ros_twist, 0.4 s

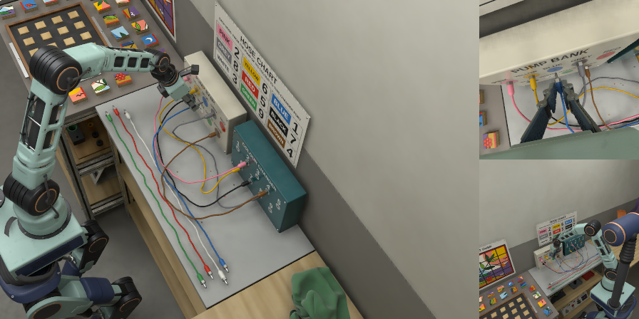R 606 111 143, 42 -4 -91, -10 -100 0, 14. Base. Camera -12 -875 1543, 37 42 -83, 81 -58 6

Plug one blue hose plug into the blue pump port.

twist: {linear: {x: 0.016, y: 0.000, z: 0.000}, angular: {x: 0.00, y: -0.02, z: -0.02}}
gripper: {position: 0.000}
cmd_vel: {linear: {x: 0.000, y: 0.000}, angular: {z: 0.000}}
